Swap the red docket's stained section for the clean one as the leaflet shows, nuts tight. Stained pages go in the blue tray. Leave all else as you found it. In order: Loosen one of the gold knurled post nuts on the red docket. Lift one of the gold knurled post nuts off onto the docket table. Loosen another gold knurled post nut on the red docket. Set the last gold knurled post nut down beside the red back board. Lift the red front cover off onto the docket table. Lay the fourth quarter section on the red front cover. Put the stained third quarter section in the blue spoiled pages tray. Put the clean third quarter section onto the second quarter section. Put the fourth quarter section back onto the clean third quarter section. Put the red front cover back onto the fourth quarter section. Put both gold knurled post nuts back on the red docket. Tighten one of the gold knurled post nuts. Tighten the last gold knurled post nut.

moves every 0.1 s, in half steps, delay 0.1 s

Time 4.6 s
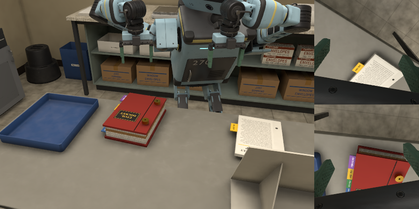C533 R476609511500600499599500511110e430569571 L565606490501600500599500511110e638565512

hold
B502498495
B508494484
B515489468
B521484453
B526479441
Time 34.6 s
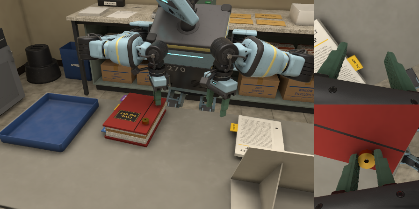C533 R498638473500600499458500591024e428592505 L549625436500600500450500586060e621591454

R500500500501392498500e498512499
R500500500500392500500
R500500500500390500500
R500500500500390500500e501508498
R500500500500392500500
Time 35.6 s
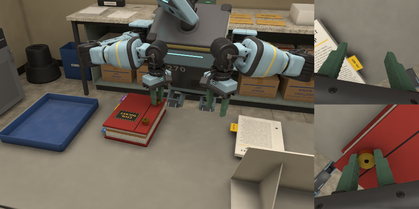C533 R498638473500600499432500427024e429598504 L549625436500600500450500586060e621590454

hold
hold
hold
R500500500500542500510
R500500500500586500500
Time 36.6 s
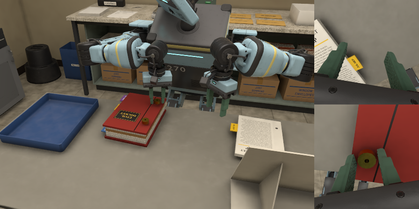C533 R498638473500600499400500498034e428597504 L549625436500600500450500586060e621590454

R500500500500600500500
R500500500500602500500
R500500500500602500500e502486501
R500500500500602500500
R500500500500602500500e499482504
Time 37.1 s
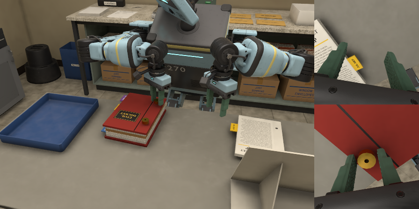C533 R498638473500600499442501581034e428593505 L549625436500600500450500586060e621590454

R500500500500600500500
R500500500500600500500
R500500500500602500500e500486503
R500500500500602500500
R500500500500602500500
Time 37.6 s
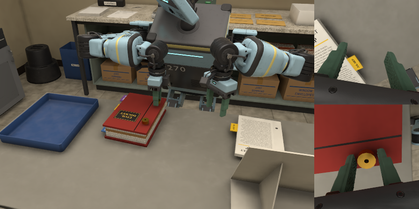C533 R498638473500600499533501594034e428589505 L549624436500600500450500586060e621590454

R500500500501602498500e498482506
R500498500501602498500
R499500502500602500500
R500500500500600500500
R500500500500600500500e501480506
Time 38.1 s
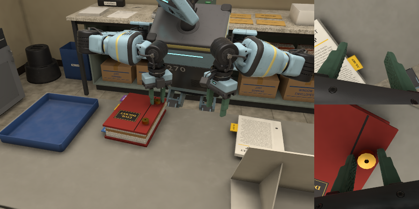C533 R498638473500600499599500517034e428585507 L549625436500600500450500586060e621590454

R500500500500602500500
R500500500500588500466
R500500500500516500500
R500500500500438500500e500510497
R500500500500404500500
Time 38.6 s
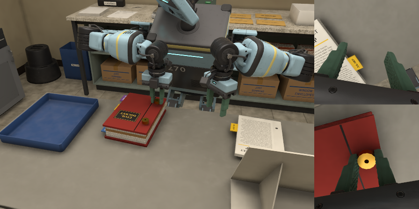C533 R498638473500600499599500484025e428583507 L549625436500600500450500586060e621591454

R500500500500398500500e497514498
R500500500500398500500
R500500500500398500500
R500500500500398500500e501514496
R500500500500400500500
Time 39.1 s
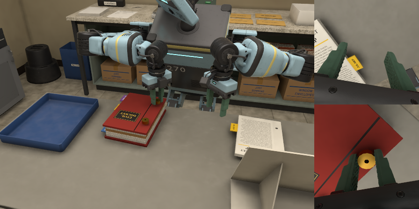C533 R498638473500600499569500572025e428587506 L549625436500600500450500586060e621590454

R500500500500400500500
R500500500500398500500e500514497
R500500500500398500500
R502500501500398500500
R502500501500398500500e502508497
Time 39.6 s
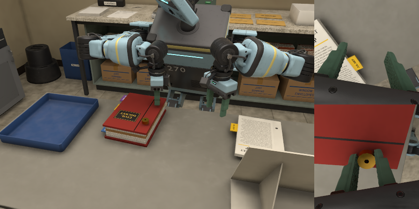C533 R498638473500600500490500600025e428591505 L549625436500600500450500586060e621591454

R502500501500398500500
R502500501500398500500
R502500501500398500500
R502500501500398500500e501506498
R502500501500398500500
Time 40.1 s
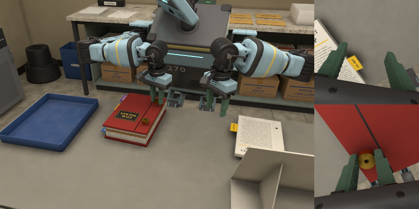C533 R498638473500600499413500548025e428595504 L549625436500600500450500586060e621590454

R500500500500400500500
R500500500501400498500
R500500500500398500500e501508498
R500500500500398500500
R500500500500400500500
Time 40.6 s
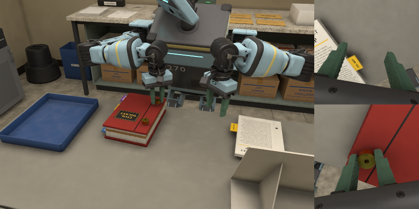C533 R498638473500600500415500447025e429598504 L549625436500600500450500586060e621590454

R500500500500406500500
R500498500500440500500
R500496500
hold
R500498500
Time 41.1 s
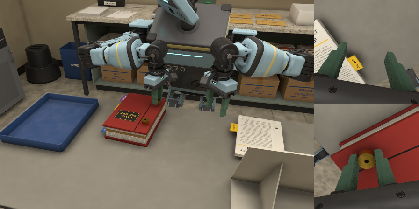C533 R498638473500600500447500415025e429600503 L549625436500600500450500586060e621590454

hold
hold
R500492500500508500500
R499482502500516500500e498480503
R492472504500520500500
R480468507500520500500
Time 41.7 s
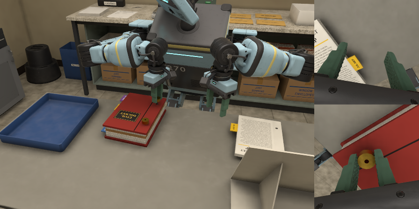C533 R498635473500600499440499420025e429598504 L549625436500600500450500586060e621590454

R456476515500520500500
R436486522500520500500
R421494529501518498500
R412498531502518501500 L497500500
R408500533502520501500e436502572 L487500500500502500500
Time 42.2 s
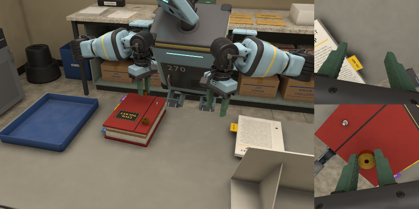C533 R482630479501600499426500432025e418596513 L549625436500600500450500586060e621590454

R410500533500520500500 L469502502500504500500
R410500533500520500500 L440502503500504500500
R410502533502520501500 L419502502500504500500
R418510529502518501500 L405504504500504500500e412490487
R430522523500516500500 L398504506500504500500e406488492
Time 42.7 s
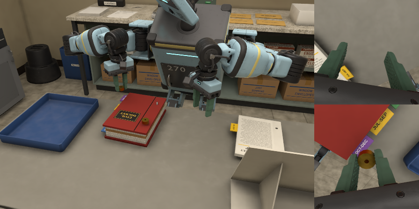C533 R455631489500600500414500449025e400599538 L532625437500600501453500588060e605589451

R452544517500512500500 L396504505499504502500e402492497
R473566510 L396504505499506502500e400496503
R489578504 L398504503e397492511
R497574500 L398502503499504502500
R500560500 L399504505499504502500
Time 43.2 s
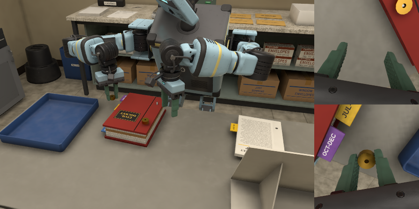C533 R448646491500600500411500454025e397605547 L506626439500600501456500590060e583588452

R502544501 L409504505500506500500
R502526501 L430502503
R500514500500500500510 L456502502497504500500
R501506498 L480500500
hold
